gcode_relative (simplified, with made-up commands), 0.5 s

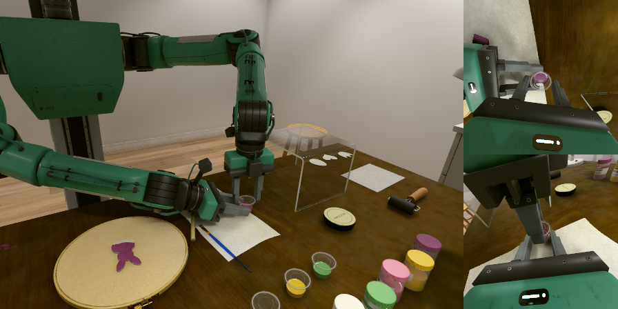R 699 286 15, 22 90 -37, 97 -24 -1, 38. L 701 298 42, 1 1 -100, 25 97 1, 47. Camera 1186 -84 422, -76 52 -40, 54 84 5

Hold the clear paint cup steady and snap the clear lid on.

T1 G91 G1 X-0.8 Y0.1 Z0.6 A0.0 B0.0 C0.0 S36.3
T2 G91 G1 X-0.3 Y0.9 Z-7.5 A0.0 B0.0 C0.0 S38.2
